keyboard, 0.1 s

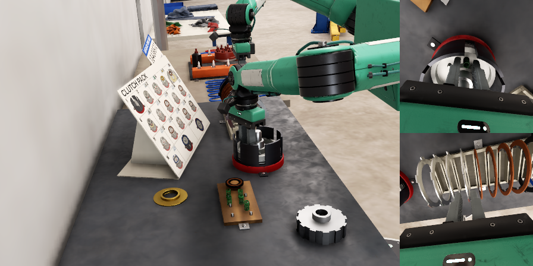R 119 403 1436, 1 100 -1, -4 1 100, 16. L 101 524 1124, 1 100 0, -55 0 84, 22. Camera 1450, -3 39 92, 100 7 0

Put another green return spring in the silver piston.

L> r5
